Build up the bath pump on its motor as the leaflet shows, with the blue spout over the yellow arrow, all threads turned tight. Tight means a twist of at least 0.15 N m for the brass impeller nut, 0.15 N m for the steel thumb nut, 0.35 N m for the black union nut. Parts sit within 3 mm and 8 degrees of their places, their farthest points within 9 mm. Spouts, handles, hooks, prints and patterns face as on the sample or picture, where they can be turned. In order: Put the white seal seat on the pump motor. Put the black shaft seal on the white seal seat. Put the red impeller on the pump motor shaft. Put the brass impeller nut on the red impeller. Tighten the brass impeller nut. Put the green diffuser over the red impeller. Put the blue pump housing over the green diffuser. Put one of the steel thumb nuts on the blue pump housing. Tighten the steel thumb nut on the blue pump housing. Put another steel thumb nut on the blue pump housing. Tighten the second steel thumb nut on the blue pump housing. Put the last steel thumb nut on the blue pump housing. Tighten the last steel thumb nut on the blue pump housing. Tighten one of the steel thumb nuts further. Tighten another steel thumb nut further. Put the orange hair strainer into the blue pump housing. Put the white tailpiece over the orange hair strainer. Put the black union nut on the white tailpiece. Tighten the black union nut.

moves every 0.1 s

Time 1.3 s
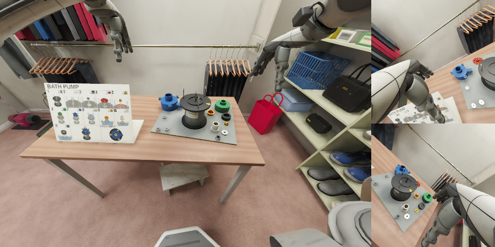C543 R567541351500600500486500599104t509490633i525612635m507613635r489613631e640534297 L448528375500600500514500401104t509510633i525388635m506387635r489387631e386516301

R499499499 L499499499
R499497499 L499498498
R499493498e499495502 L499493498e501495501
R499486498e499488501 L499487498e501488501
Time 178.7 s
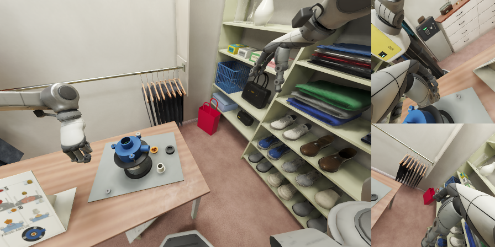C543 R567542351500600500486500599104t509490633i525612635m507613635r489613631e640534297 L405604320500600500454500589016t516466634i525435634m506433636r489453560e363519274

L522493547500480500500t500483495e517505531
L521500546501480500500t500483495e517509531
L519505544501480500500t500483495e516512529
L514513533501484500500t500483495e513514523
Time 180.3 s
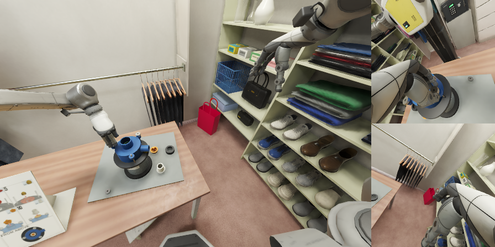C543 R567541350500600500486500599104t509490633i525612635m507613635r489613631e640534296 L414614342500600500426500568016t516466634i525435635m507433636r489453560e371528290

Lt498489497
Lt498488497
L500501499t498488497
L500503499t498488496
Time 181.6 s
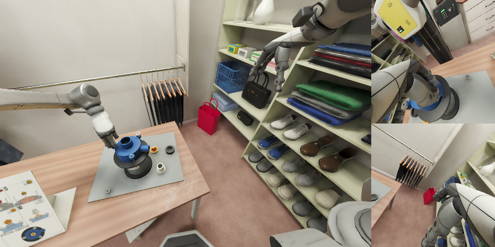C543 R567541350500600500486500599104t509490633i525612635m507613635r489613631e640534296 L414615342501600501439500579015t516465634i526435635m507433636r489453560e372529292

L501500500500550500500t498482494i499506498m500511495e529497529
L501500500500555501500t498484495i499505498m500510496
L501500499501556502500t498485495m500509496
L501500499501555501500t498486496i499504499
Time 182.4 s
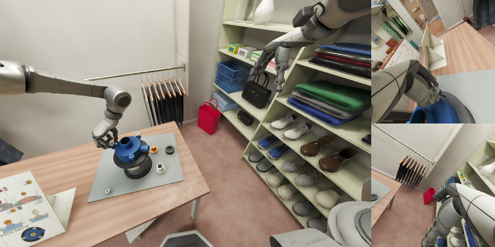C543 R567542350500600500486500599104t509490633i525612635m507613635r489613631e640534296 L414615342502600500578498562016t516466634i526435635m507433636r489453560e388520303

L501500497501555501500t498487496i499504499m500508497e503481495
L500500497501555501500t497489497i499503499m500507497
L500500497501556501500t497490497
L500500497501556501500t497490497i499502499m499506498
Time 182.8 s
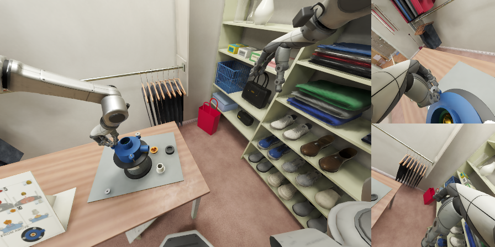C543 R567542350500600500486500599104t509490633i525612635m507613635r489613631e640534296 L414615342502600501599499489016t516466634i525435635m507433636r489453560e386513299

L500500497501555501500t497490497e482487477
L499500497501555500500t497489497i499504499m499507498
L499500497501555500500t498486495i499506498m500509496
L498500497501555500500t498483495i499507498m500510496e470495461
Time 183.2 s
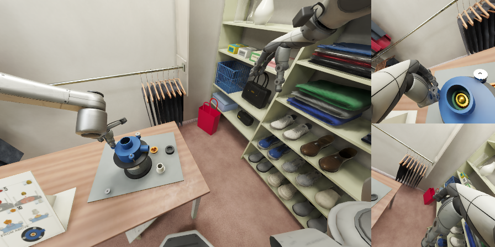C543 R567542350500600500486500599104t509490633i525612635m507613635r489613631e640534296 L415615342501600500563499422016t516466634i525435635m507433636r489453560e377508287

L498500497501555500500t498484495
L499500496501554500500t498482494i499507498m499511496e468508457
L498499497501544500500t498482494e471515463
L497499498502524500500t498483495
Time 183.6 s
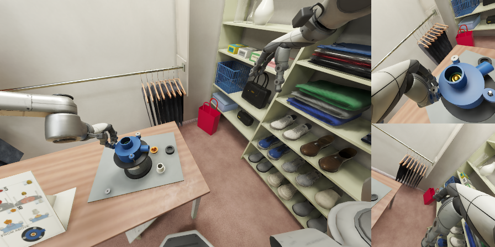C543 R567542351500600500486500599104t509490633i525612635m507613635r489613631e640534296 L415616342501600500506500400015t516465634i525435635m507433636r489453560e365510271

Lt497484495
Lt497485495i499506498m500510496
L498499499500500499500t497487496
Lt497488496i499505498m500509496
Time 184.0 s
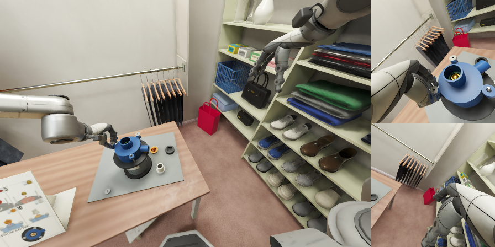C543 R567542351500600500486500599104t509490633i525612635m507613635r489613631e640534296 L415615342502600501499501400016t516465634i526435635m507433636r489453560e363511269

Lt496489497
L498500498500499499500t498494498i499503499m500505498
L497499498500498495500t500499500i500501500m500501500
L497499498500496493500t500501500i500499500m500499500
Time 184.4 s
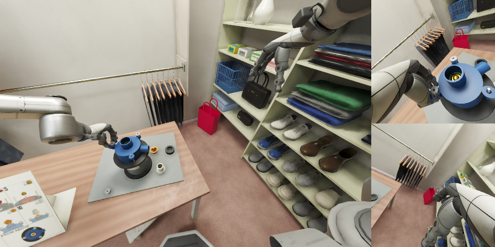C543 R567542350500600500486500599104t509490633i525612635m507613635r489613631e640534296 L415615342506600501501501400018t516466634i526434635m507431636r489453560e363511268

L497499498500493496500
L498499498499483499500t500501500i500499500m500499500
L500500499497465500500i500499500
L500500499496450499500t499504500i500497500m500496500e520502538
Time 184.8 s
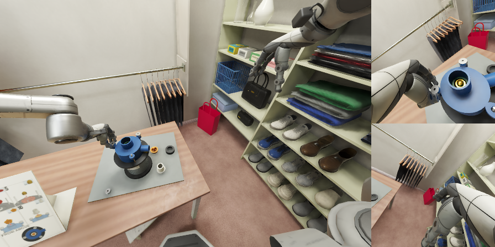C543 R567542351500600500486500599104t509490633i525612635m507613635r489613631e640534297 L415615342509600501535497406021t516468634i526431635m507430636r489453560e364513271

L501499500495444500500t499505500i499495500m499496499r500502505
L500498500495443501500t499504500i499495500
L501499499495444501500r500501506
L500500499495444500500i500499500r500501506e531508540
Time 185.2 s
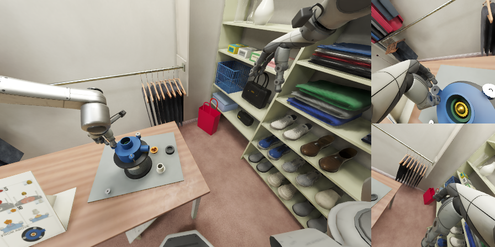C543 R567542351500600500486500599104t509490633i525612635m507613635r489613631e640534296 L414615342509600501587493452030t515472634i525426635m506426635r489455565e374514287

L500500499495444500500i500501500r500501505
L500499500495444500500m500501500r500501504
L500499500494444500500
L499500499494444499500
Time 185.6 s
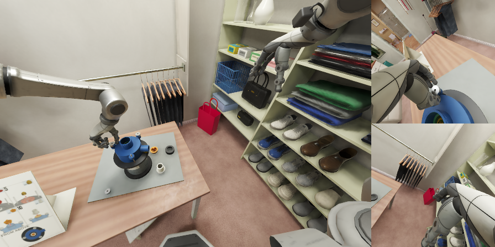C543 R567542350500600500486500599104t509490633i525612635m507613635r489613631e640534296 L414615342508600501592492539029t515472634i525427635m506427635r489456571e382519298

L499500499495444499500e506519512
L499500499496445499500
L499500499496444499500
L498500499495444499500
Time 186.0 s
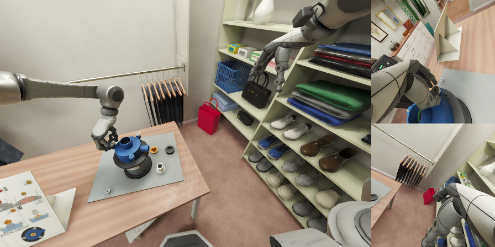C543 R567542350500600500486500599104t509490633i525612635m507613635r489613631e640534296 L414615341508600501535496594029t515472634i525427635m506427635r489456571e382527301

L498500499495444499500e487518493
L498500499496445499500
L499500498496445499500
L499499498496444499500
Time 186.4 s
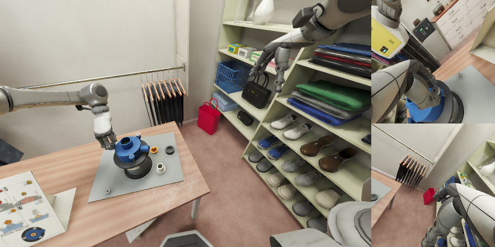C543 R567542350500600500486500599104t509490633i525612635m507613635r489613631e640534296 L414615341507600500458503591029t515472634i525427635m506427635r489456571e375533296

L498499498496443499500e473505470
L498499499497444499500
L499500498497444499500
L500500498497444499500
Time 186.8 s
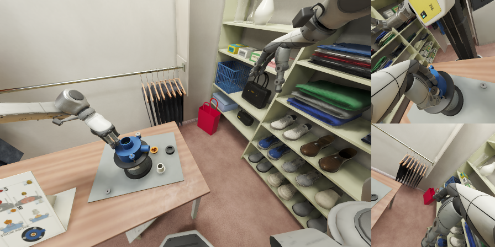C543 R567542350500600500486500599104t509490633i525612635m507613635r489613631e641534296 L414616341507600500406507533028t515472634i525427635m507428635r489456571e364534282

L500499498497444499500e477491456
L501499499497444499500m500497500
L501499500497443499500m500498500
L501499499498454499500
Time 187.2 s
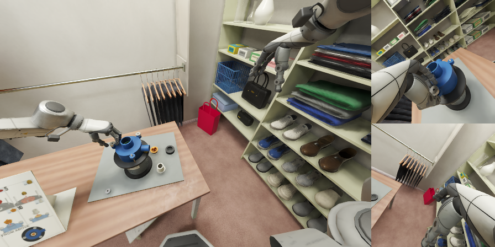C543 R567542351500600500486500599104t509490633i525612635m507613635r489613631e640534296 L414616342508600500407507463029t515472634i525427635m507426635r489456571e356529265

L500498498499475499500
hold
hold
hold
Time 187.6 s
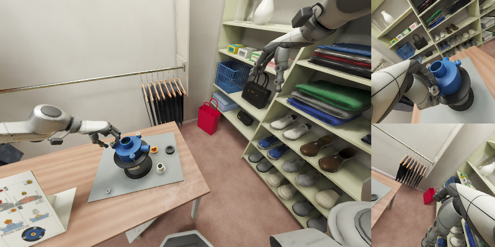C543 R567542351500600500486500599104t509490633i525612635m507613635r489613631e640534296 L414615341509600500418507444029t515472634i525427635m507426635r489456571e355527261

L501499499501502500500t500497500i500503500m500503500
L501499498501505500500t501495500i500504500m500504500
L500499498501513501500i500505500m500505500
L500500498502522501500t501496500i500504500m500505500
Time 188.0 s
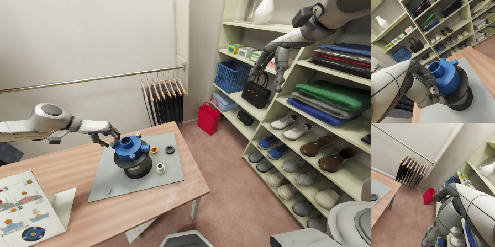C543 R567541351500600500486500599104t509490633i525612635m507613635r489613631e640534297 L414615341508600501411507455021t516468634i525431635m507429636r489456571e355528262

L500500499503537500500t500497499i500501499m500502499
L499500500504550500500t501484495i499507498m500508497r500500498e514513538
L499500500504557500500t503471488i498513495m499514493r500500497
L500499500505558501500t504463482i497519493m499519491r500500497
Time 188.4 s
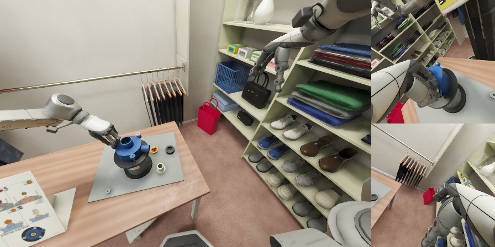C543 R567542351500600500486500599104t509490633i525612635m507613635r489613631e641534296 L414616341509600501403509523014t516463633i525434634m506431635r489456569e360533274

L501499500505558501500t504463481i497518492m499520490r500500497
L501498500505558502500t504462481i497520492m499521490r500500497e532501546
L502498500504558502500t504463482i498519493r500500497
L502498500504558502500t503466484i499517494m500518492r500500497
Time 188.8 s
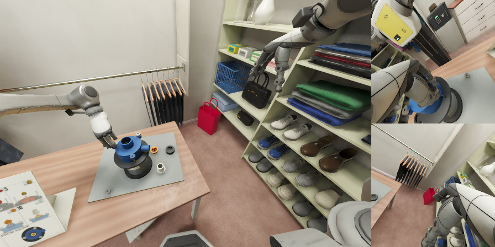C543 R567542350500600500486500599104t509490633i525612635m507613635r489613631e641534296 L414616341509600501452503587012t516463633i524436634m503433634r489456565e371534291

L503498500504558502500t503469486i499514495m502515493r500499497
L503498499505559502500t501475490i499507497m503511495r500499497e528487525
L503498498505559501500t500481493i499503499m502509497r500499497
L503498497505558501500t500486496i499501500m501506498
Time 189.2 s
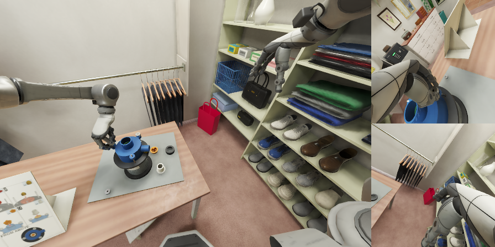C543 R568542350500600500486500599104t509490633i525612635m507613635r489613631e640534295 L414616342509600501532496595014t516465634i526437634m507433635r489455562e380530299

L503499497505558501500t499488496i499501500m500505498r500499498
L502499497505558501500t499490497i499500500m500503499e509481502
L502498497505558501500t499491497m500502499r500498499
L502498496506559501500t500487496i499502499m500504499
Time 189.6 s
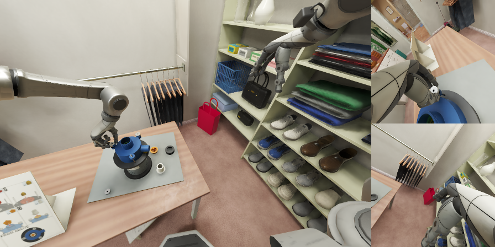C543 R567542350500600500486500599104t509490633i525612635m507613635r489613631e640534295 L414616342509600500591492541016t516466634i525435635m507432634r489453560e383522300

L501499496506559501500t500480493i499506498m500507497e491482485
L501499496506559500500t501475491i498509497m499510496e486483479
L500498495505558500500t501473489i498510496m499511495e480486473
L499498495505558500500t502472489i498512496m499513496e475489466
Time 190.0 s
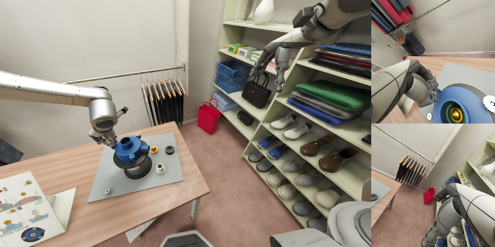C543 R567542350500600500486500599104t509490633i525612635m507613635r489613631e640534295 L415616342508600500591493459015t516464633i525435634m506432634r489453560e377516291

L499499495505558500500t501473489
L498498495506558499500t501473489
L498499495505558499500t501476491i498510497m500512496
L497499496505554499500t500479492i498509497m500510496e477499458
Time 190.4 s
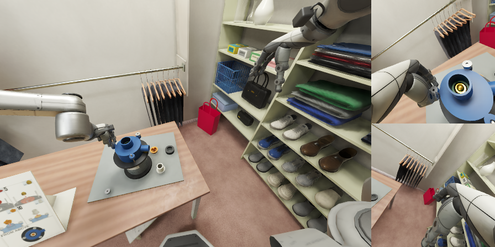C543 R567542350500600500486500599104t509490633i525612635m507613635r489613631e640534296 L415616342507600500532497405014t516464634i525435635m506432635r489453560e365514275

L497498497504535499500t500483494i499508497m500508497
L498498497503514499500t499486495i499507497m500507497
L498499498t499488496i499506498m500506498
Lt499489497m500507498
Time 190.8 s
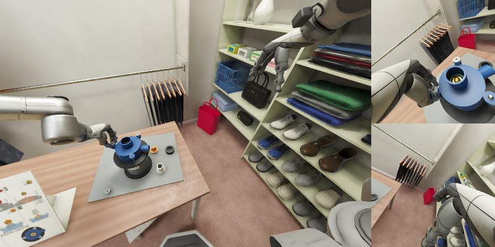C543 R567542351500600500486500599104t509490633i525612635m507613635r489613631e640534296 L415616341507600501511500401015t516464633i526435635m507431635r489453560e362514268

Lt499491498i499504499m500505499
L498499498500499499500t500497499i500501499m500502499
L498499498500497499500t500500499i500500499m499500500
L498499498499494499500i500499500m500499500
L498499498499488499500t500500499m500499500
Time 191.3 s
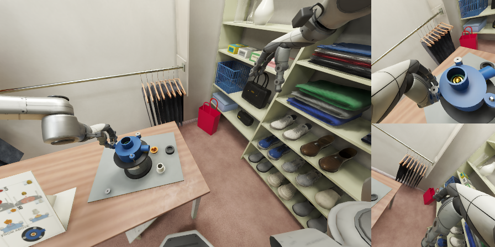C543 R567542351500600500486500599104t509490633i525612635m507613635r489613631e640534296 L415616342507600501514500401018t516466633i526433635m507430636r489453560e362514268

L499499498498472499500t500501500i500499500m500499500
L500499499496455499500t500502500i500498499m500497499e520501536
L501500500495446499500t499504500i499497499m500496499
L501499500495444500500i499497500m500497500
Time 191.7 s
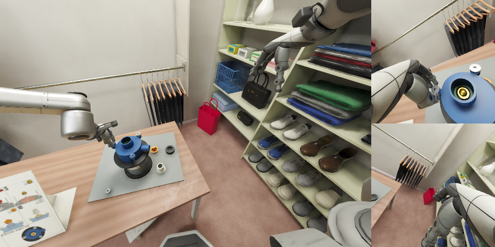C543 R567541351500600500486500599104t509490633i525612635m507613635r489613631e640534297 L415615342509600500556495417022t516467633i527431635m507428635r489453560e368514280

L501499499495444501500m500500501e531505544
L501499499495444501500t500502501i500498501r500502505
L501500499495444500500m500501500r500503507
L500500499495444500500r500503508e520515527
